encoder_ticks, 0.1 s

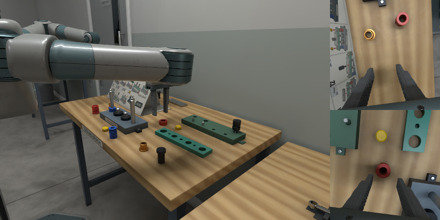R joints 85 31 -87 99 -94 91 -25, 613 -130 63, 0 0 -100, -100 -6 0, 56. L joints 117 62 -117 127 98 -80 -25, 473 329 134, 0 0 -100, -100 -6 0, 52. Torso joints 660. Base. Camera 81 -902 399, 55 76 -33, 81 -59 0
3014,2398,1054,3174,975,3079,1762,56,3381,2752,716,3491,3164,1132,1761,52,660,0,0,2048

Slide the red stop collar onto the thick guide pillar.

3008,2408,1050,3160,965,3072,1738,56,3381,2752,716,3491,3164,1132,1761,52,660,0,0,2048
